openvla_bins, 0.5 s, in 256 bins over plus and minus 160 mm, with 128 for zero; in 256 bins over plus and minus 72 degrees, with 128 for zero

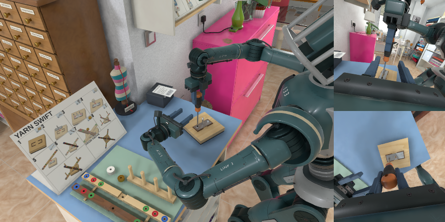R 138 -50 1154, 7 78 63, 83 -39 40, 33. L 79 14 1116, 70 -50 50, 71 42 -57, 50. Base. Camera 909, -6 -77 -64

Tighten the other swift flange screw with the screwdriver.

129 118 119 127 118 119 0 128 128 128 128 128 128 116 128 128 128
